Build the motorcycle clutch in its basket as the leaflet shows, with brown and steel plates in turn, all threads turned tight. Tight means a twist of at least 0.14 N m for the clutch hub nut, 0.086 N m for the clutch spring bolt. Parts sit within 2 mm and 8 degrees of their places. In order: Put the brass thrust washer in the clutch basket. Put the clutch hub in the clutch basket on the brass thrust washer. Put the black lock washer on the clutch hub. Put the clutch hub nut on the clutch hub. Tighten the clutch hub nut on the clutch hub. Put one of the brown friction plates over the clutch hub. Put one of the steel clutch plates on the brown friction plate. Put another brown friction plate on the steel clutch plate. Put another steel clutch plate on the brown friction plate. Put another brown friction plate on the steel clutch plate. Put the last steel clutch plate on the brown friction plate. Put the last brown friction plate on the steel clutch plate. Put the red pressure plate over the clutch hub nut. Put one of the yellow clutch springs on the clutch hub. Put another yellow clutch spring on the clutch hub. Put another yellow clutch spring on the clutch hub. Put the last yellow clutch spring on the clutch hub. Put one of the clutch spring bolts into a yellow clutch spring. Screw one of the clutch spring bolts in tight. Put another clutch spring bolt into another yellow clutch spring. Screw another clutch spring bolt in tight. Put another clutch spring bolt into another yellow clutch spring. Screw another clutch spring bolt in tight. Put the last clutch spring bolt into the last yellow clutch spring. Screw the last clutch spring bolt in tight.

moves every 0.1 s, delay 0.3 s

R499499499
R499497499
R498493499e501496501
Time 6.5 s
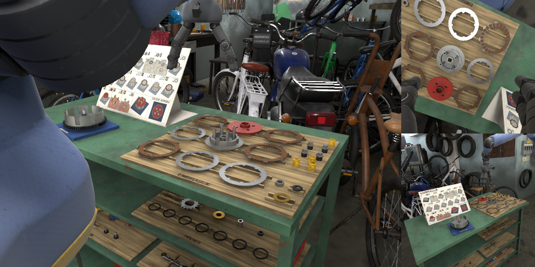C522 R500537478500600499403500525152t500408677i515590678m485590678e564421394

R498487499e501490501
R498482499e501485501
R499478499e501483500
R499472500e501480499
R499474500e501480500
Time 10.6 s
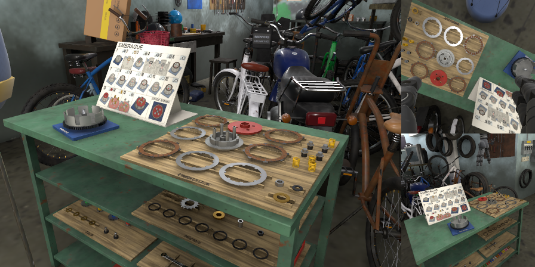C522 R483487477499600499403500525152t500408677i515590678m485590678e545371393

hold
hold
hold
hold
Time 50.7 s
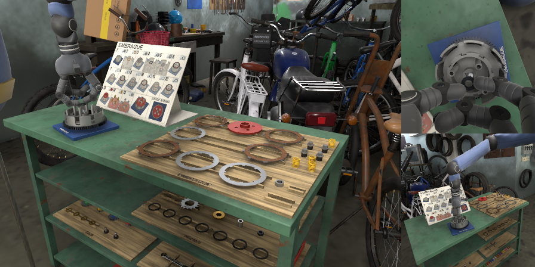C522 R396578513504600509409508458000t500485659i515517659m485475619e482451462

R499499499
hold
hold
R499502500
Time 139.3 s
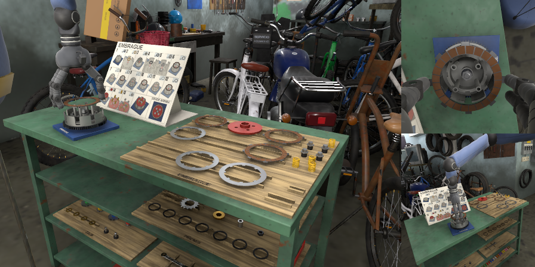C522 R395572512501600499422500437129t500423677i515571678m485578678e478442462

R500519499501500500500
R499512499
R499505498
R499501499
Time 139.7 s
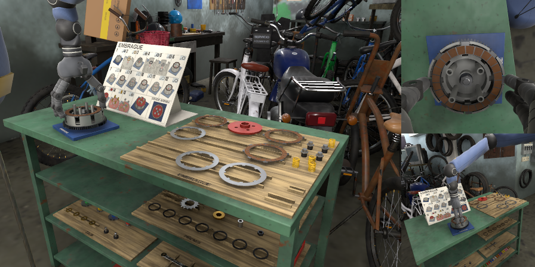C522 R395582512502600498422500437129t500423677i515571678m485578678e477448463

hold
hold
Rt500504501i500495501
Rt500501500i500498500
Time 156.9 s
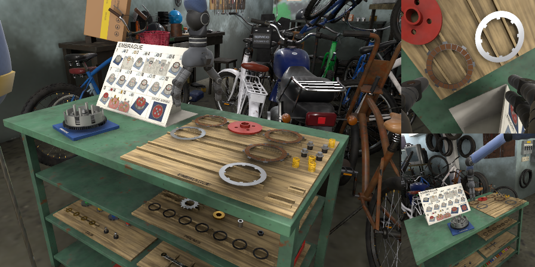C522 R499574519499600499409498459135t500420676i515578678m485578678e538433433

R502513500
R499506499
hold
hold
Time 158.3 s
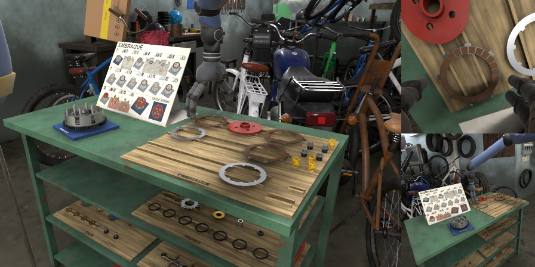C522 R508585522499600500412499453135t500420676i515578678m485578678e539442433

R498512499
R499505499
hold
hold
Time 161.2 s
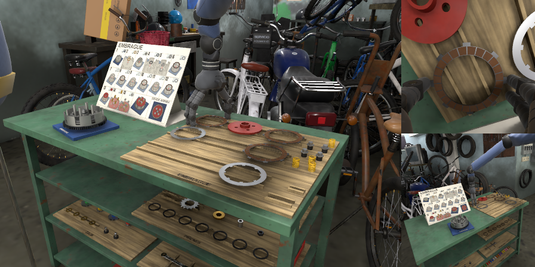C522 R507593521499600500412499453130t500424677i515575679m485578678e538447434

R498476500
R498481499
R499489499
hold
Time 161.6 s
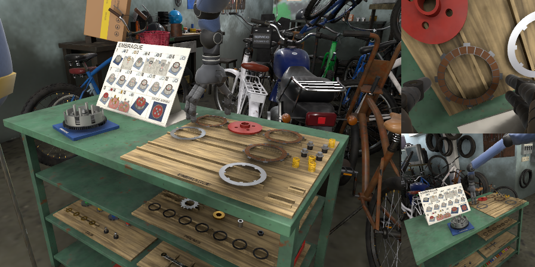C522 R508587522499600500412499453128t500425677i515573679m485578678e539443433

hold
hold
R501503501t500496499i500505499
R503507502
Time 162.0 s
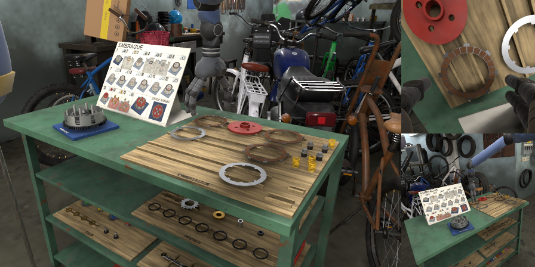C522 R507582521499600500412499453128t500425677i515573679m485578678e540439432

R503508501
R501506500
R499503499
hold
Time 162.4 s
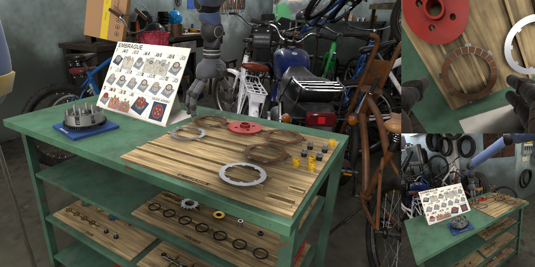C522 R508584522499600499412499453132t500422677i515576678m485578678e539441433

hold
hold
R496507498
R494516497500499500500
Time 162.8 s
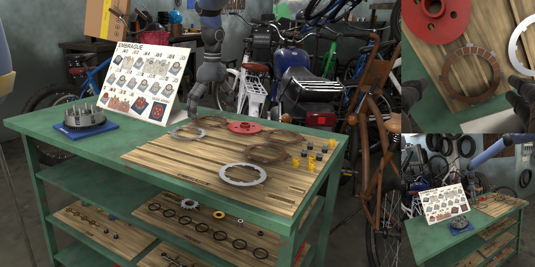C522 R509586522499600499412499453134t500421676i515577678m485578678e539442433

R494518497
R497512498
R499505498
hold
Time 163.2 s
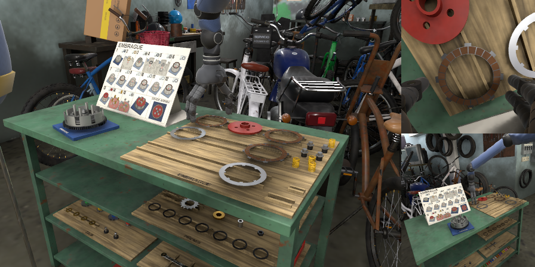C522 R508589521499600499412499453134t500421676i515577678m485578678e538445433

hold
hold
Rt500503500i500494501
Rt500506501i500492501
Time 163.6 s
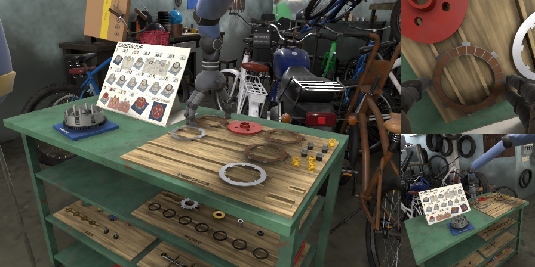C522 R507593521499600500412499452134t500421676i515578678m485578678e538447434

Rt500507502i500492502
Ri500492501
Rt500504501i500492501
Ri500492501
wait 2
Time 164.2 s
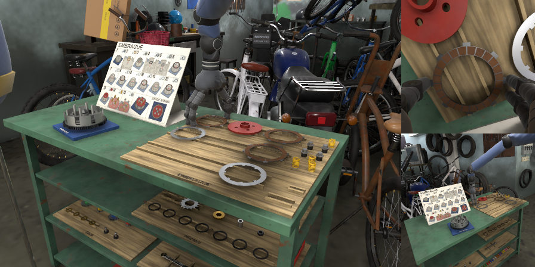C522 R507592521499600500412499452129t500424677i515573678m485578678e538447434

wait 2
R499499499
R499495499
R499489499
R499480500
R499475500
R498476500
R498482499
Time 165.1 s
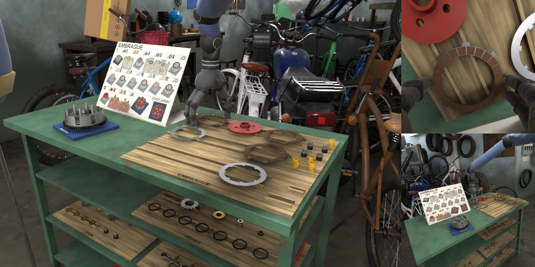C522 R507591521499600499412499452129t500424677i515572678m485578678e538446433

R499490499
hold
R499498499
hold
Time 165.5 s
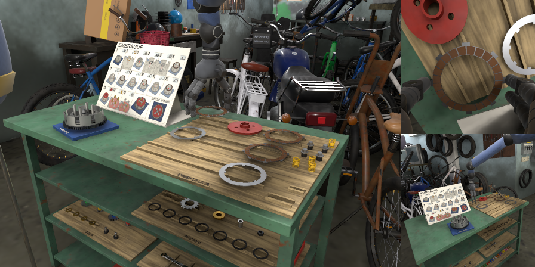C522 R507583521499600500412499452129t500424677i515572678m485578678e540441432

hold
hold
R499497500
hold
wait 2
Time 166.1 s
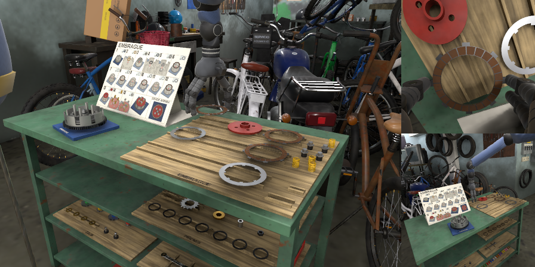C522 R507582521499600499412499452129t500424677i515572678m485578678e540440432

R496488497
R493478495
R483472489500499500500e502483497
R473474480500498500500
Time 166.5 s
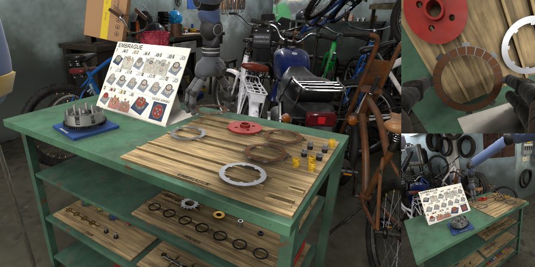C522 R507581521499600499412499452129t500424677i515572678m485578678e540440432

R461478473500498500500
R452485468499497500500
R445491471499497500500e493497506
R442495476499497500500e486498512
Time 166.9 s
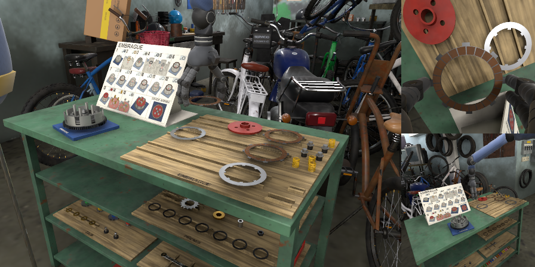C522 R499571516499600500413499451129t500424677i515572678m485578678e542433429

R438497484499497500500e479501518
R436497490499497500500e472504523
R436497496500497500500e468504525
R436498500500497500500e463504527
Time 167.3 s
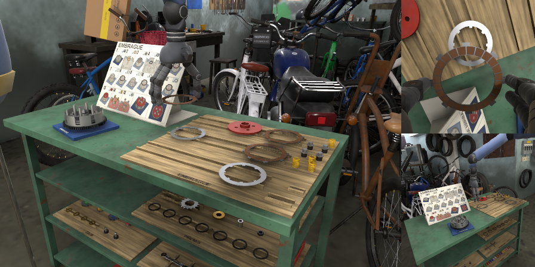C522 R477568505500600500415500447129t500424677i515572678m485578678e540430431

R436498504500497500500e461507527
R436498506500497501500e457508527
R437499508500497501500e454506526
R438499509500497500500
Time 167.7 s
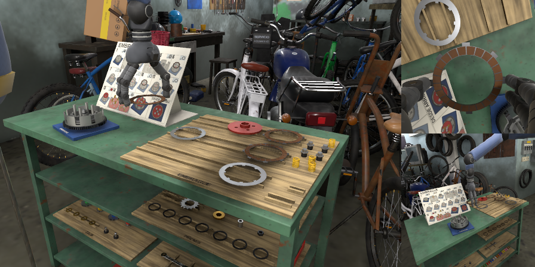C522 R450567504500600500417500444129t500424677i515572678m485578678e527430441

R439500509500497500500
R440501509
R446502508501498500500e455507517
R452503507501498500500
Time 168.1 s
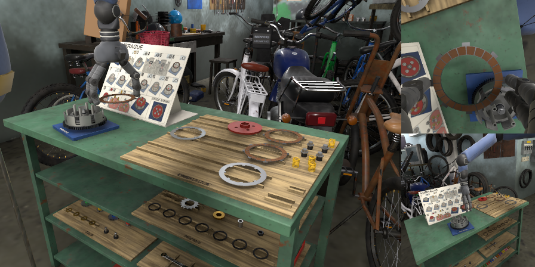C522 R425567508500600500420500440129t500424677i515572678m485578678e508432452

R461504506
R470505505
R480507503
R487507501
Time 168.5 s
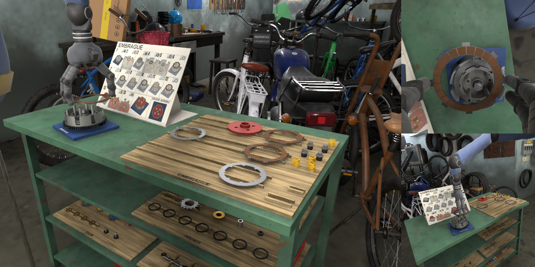C522 R403569511500600500421500438129t500424677i515572678m485578678e488435459

hold
hold
R499499499
R498499499
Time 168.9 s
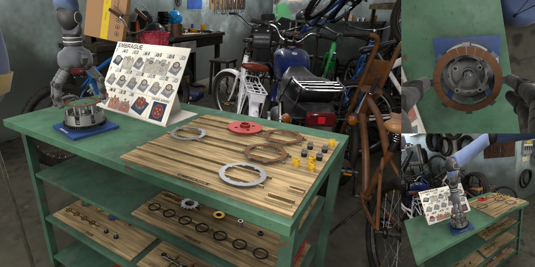C522 R396572513500600500421500438129t500424677i515572678m485578678e480439462

hold
hold
R499508499500499500500
R499518499
R499524499
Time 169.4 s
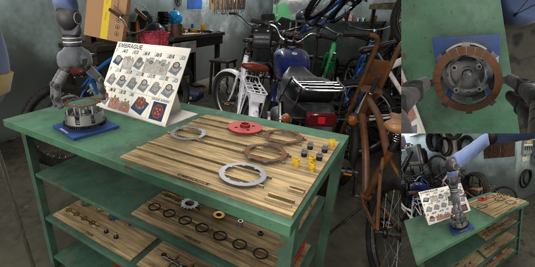C522 R395572513500600500421500438129t500424677i515572678m485578678e480439462

R499522499501500500500
R499516499
R499510499
R499504499
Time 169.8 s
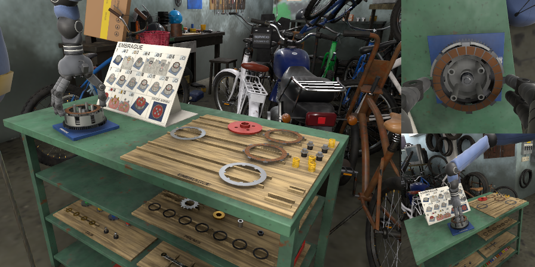C522 R395580513499600500422500437129t500424677i515572678m485578678e479444462

hold
hold
hold
Rt500502500i500497500
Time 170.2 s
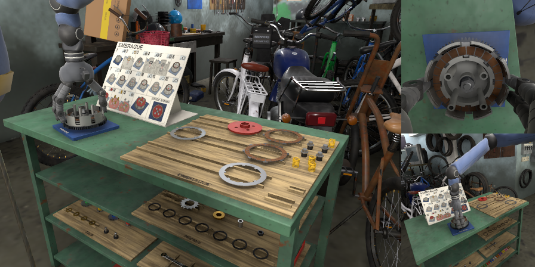C522 R395584512499600501422500437129t500424677i515572678m485578678e478448462

Rt500499500i500500501
Rt500498500i500502500m500502500
Rt500497500i500503500m500503500
Rt500497500i500503500m500504500
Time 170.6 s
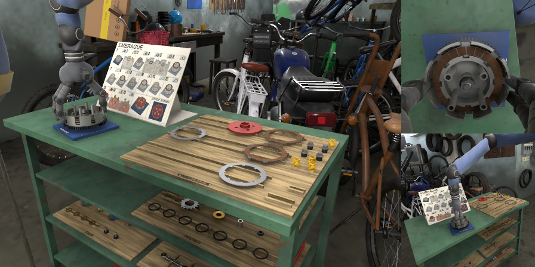C522 R395584512499600501422500437129t500424677i515572678m485578678e479448462

Rt500497500i500505500m500501500
Ri500505500m500499500
hold
R499496499
R499491499
R499484500
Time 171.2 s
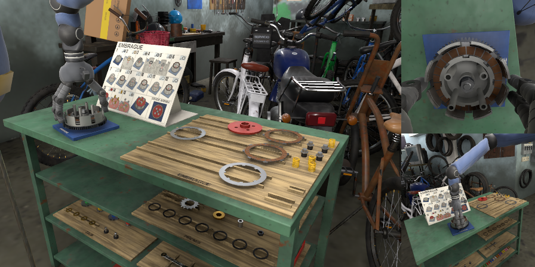C522 R395584512499600501422500437139t500419677i515579679m485581678e479447462

R499479500
R499478499
R499482498
R498487499
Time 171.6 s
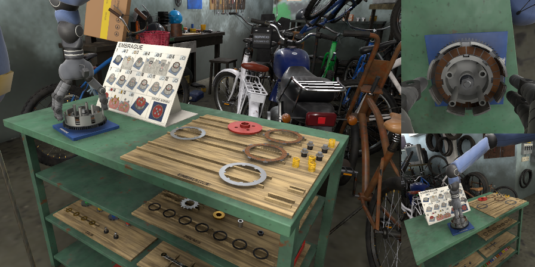C522 R395581512499600501422500437139t500419677i515580678m485580678e479446462

hold
R499498500
hold
hold
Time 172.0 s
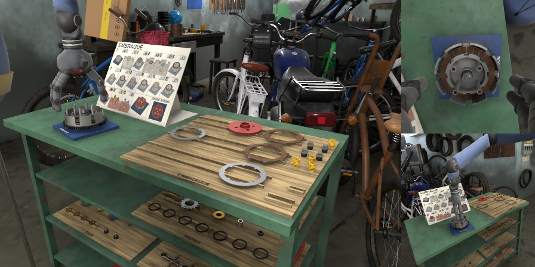C522 R395574512499600501422500437139t500419677i515580678m485580678e481441462

hold
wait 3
R507496493500501500500t500509500i500493500m500491500
R516493486500504500500t500513500i500489500m500488500
R528493479500508500500i500489500m500488500e532497491
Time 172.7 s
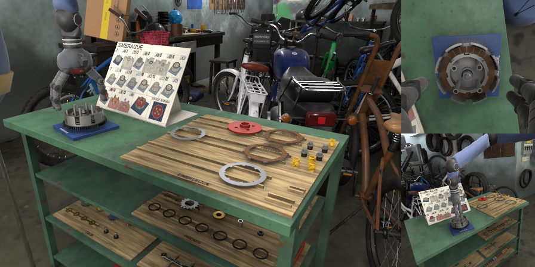C522 R395573512499600501422500437139t500419677i515580678m485580678e480441462

R536497474499512500500t500506500i500489500m500488500e540498488
R547501474499515500500t500504500i500489500m500488500e547501484
R555503476499517500500t500504500i500489500m500488500
R559506480499517500500t500506500i500489500m500488500
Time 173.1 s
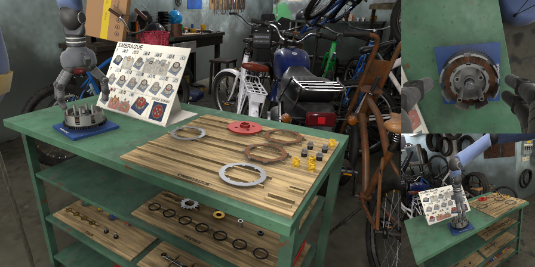C522 R402571508499600501419500442118t500430677i515571678m485569678e489440460

R561507485499518500500t500508500i500489500m500488500
R562508489499518500500t500509499i500489499m500488494e549507473
R562508492499518499500t500509500i500488494m500488489e546504473
R561509494500517499500t500509500i500488489m500487484e543507472
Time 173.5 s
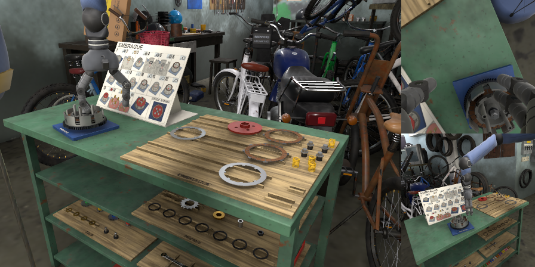C522 R424573498499600501407500462099t500435677i515558678m485555678e511441451

R560511495500517499500t500509500i500487484m500489488e540510472
R555514495500516500500t500511492i500489488m500490493e534510475
R547515496500514500500t500512487i500490493m500490498
R536516497500509499500t500512483i500491497m500494499
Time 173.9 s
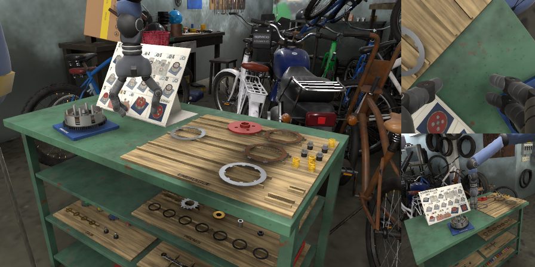C522 R450577495500600500401500488071t500446677i515542673m485538667e531443439

R526517497500505499500t500511489i500494499m500495500
R515514499t500508495i500495500m500496500
R508512499t500506499i500496500
R502507499t500505500
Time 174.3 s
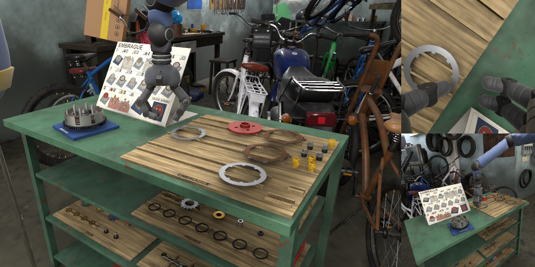C522 R471584493500600500400500507043t500462664i515528660m485526660e543447429

Rt500505500
Rt500503500
Rt500503499i500499499m500498499
Rt500503500i500499500m500500499
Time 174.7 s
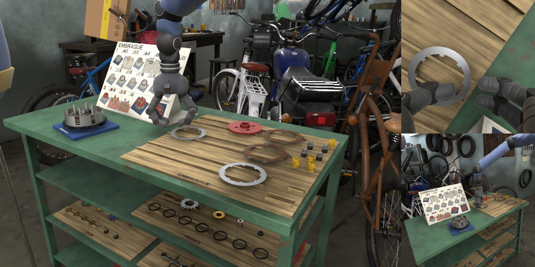C522 R476589493500600500400500509030t500471659i515523660m485522660e544450428

Rt500502499i500498499m500499499
R498498500t500502500i500500501m500501500
hold
Rm500501501
hold
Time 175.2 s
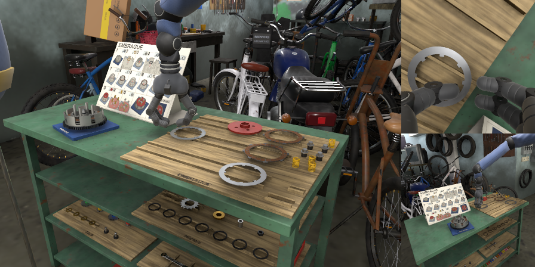C522 R476589493500600500400500509023t500475658i515522660m485521659e544450428

hold
R500507499
R500515499
R500516498
R500511499
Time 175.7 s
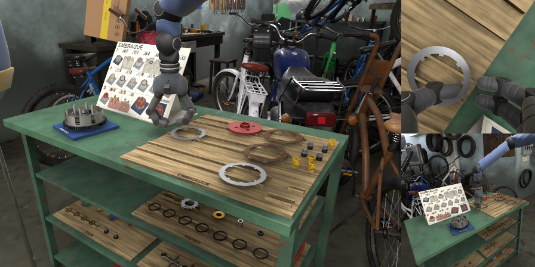C522 R475589493500600500400500509023t500476658i515522660m485522660e544450428

R499504499
hold
hold
hold
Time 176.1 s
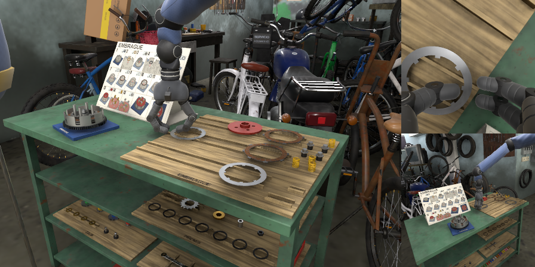C522 R476595493500600500400500509023t500476658i515522660m485522660e544454428

Rt500504500i500495500m500496500
Rt500505500m500495500
Ri500494500m500495500
R499499499t500503500i500494500m500495500
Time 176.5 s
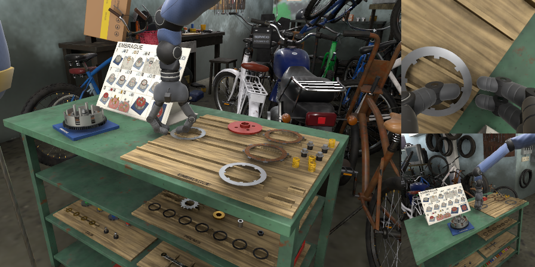C522 R476596493500600500400500509023t500477658i515522660m485522660e544455428

Rt500498500i500494500m500495500
Ri500494500m500495500
Ri500499499m500495500
Rm500495500
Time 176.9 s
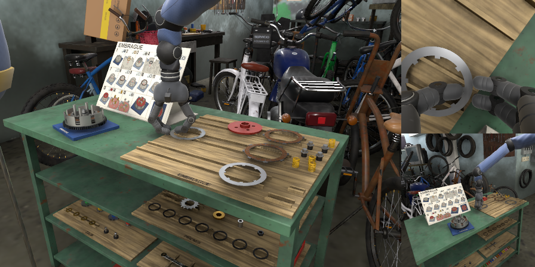C522 R476596493500600500400500509011t500481658i515515661m485516660e544455428

Rm500495499
Rt500503499i500498499m500499499
Rt500505499i500496499m500499499
hold
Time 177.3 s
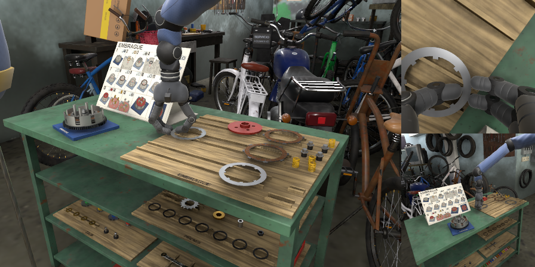C522 R476596493500600500400500509010t500479658i515512660m485510660e544455428

R499498499m500498499
R499494499
R499490500i500497499m500498499
R499482500t500502499m500497499
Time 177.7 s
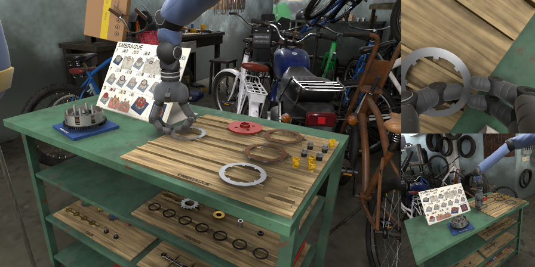C522 R476596493500600500400500509006t500482658i515511659m485509660e544455428

R499478499
R499478500
R498483499t500504498i500498500
R498490499
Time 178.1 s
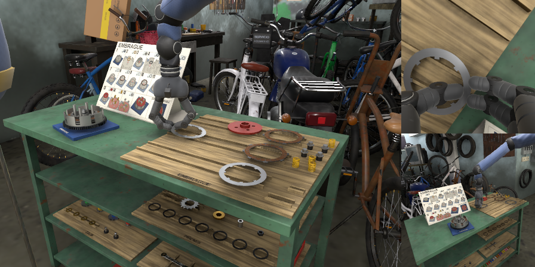C522 R476591493500600500400500509004t500482659i515509659m485508659e544453427

R499495500
hold
hold
R494489499500498500500
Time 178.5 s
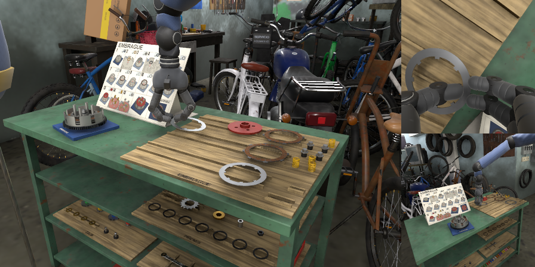C522 R476585492500600500400500509004t500482659i515509659m485508659e546449426

R487479500500495499500e493486507
R472474502501491498500
R457476503501486497500m500499500
R444481505501482497500
